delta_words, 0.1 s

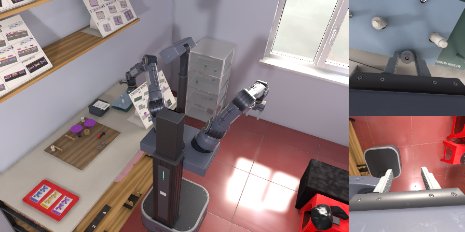R 554 1135 1389, 0 100 0, 89 0 -46, 62. L -291 1388 1879, 0 100 0, 23 0 97, 35. Base. Camera 1441, 3 64 77, 100 -4 0

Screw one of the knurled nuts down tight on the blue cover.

R right 0 L right 0 ccw 30 B500500500
